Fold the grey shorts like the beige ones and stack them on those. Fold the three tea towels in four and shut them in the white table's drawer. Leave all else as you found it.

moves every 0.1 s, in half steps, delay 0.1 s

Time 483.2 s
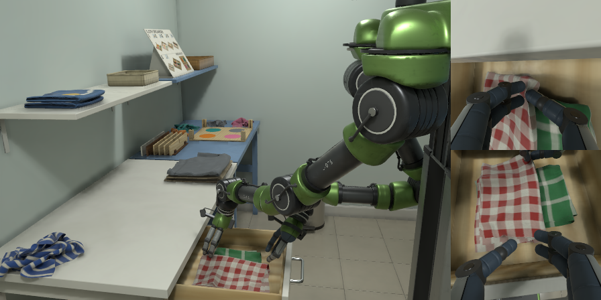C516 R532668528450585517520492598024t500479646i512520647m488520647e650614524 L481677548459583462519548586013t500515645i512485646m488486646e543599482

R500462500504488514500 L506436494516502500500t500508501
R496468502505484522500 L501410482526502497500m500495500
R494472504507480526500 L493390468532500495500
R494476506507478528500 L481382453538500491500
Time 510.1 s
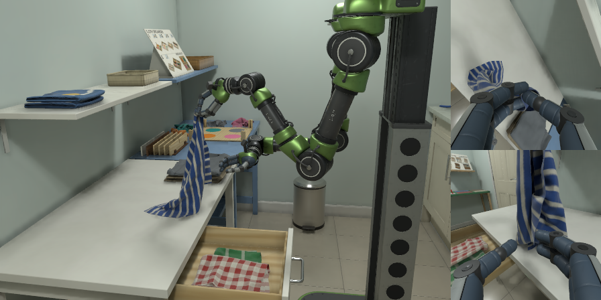C516 R494631626423517439437495578015t500485642i512517645m488518645e607608656 L473568610427567514459441569000t500503641i512495644m488495644e572604560

R462502497490488498500m500505502
R480500497494492498500
R492498498
hold
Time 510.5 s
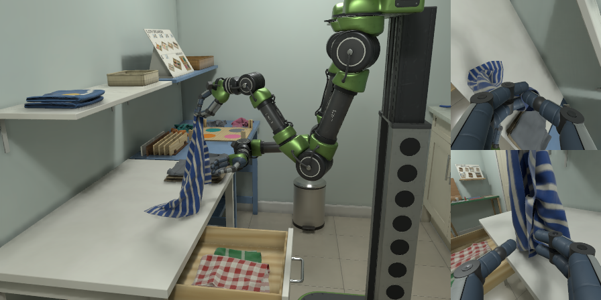C516 R487632626427514433432500573027t500477645i512521647m488522646e599607658 L473568610427567514459441569000t500503641i512495644m488495644e572604560

hold
hold
hold
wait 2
R502498500
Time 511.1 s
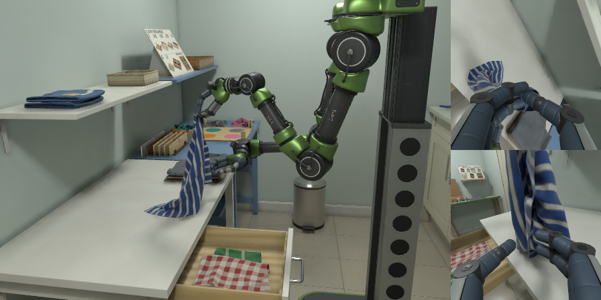C516 R487631626428514432432500573027t500477645i512521647m488522647e599607658 L473568610427567514459441569000t500503641i512495644m488495644e572604560

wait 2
R492500496500500502500
R482502491
R473504481
R471506475
R469504471
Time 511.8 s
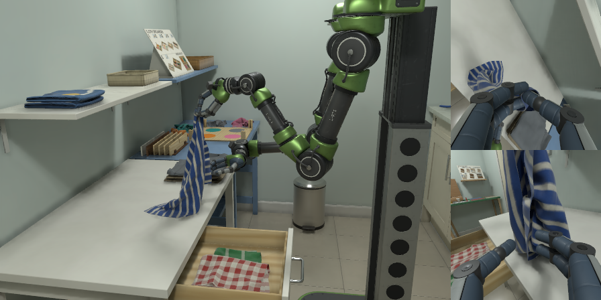C516 R484632624428514432432500573027t500477645i512521647m488522647e595606658 L473568610427567514459441569000t500503641i512495644m488495644e572604560

R471504469
R473504471
R477504477
R488502484
